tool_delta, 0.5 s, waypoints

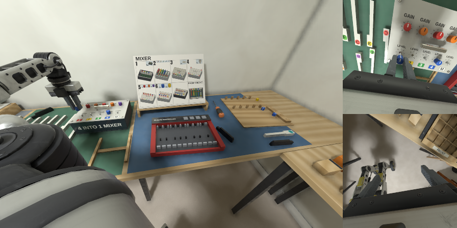R 474 208 -155, 0 100 0, 77 0 -64, 110. L -464 311 466, 0 100 0, 99 0 14, 18. Base. Head 40 37. Camera 455, 0 61 80, 100 0 0

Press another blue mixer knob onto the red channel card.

L501501516500500500482
